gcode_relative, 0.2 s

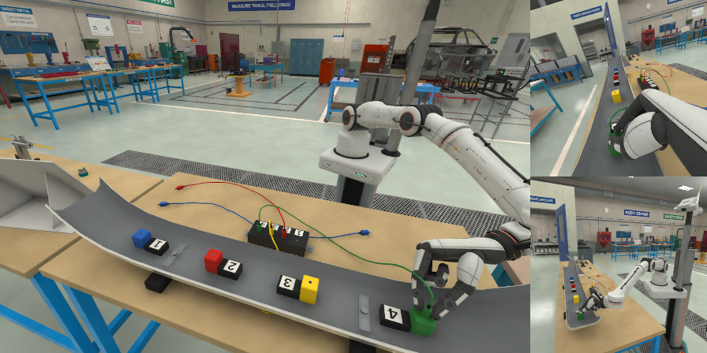R 735 444 105, 75 -1 -67, 2 -100 4, 0, tips 24 53 176, 22 82 179, 10 64 89, -15 61 79, -31 60 72. Base. Camera 1200 372 580, -68 -55 -48, -63 77 2

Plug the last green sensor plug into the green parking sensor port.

G91 G1 X0.3 Y0.4 Z7.9
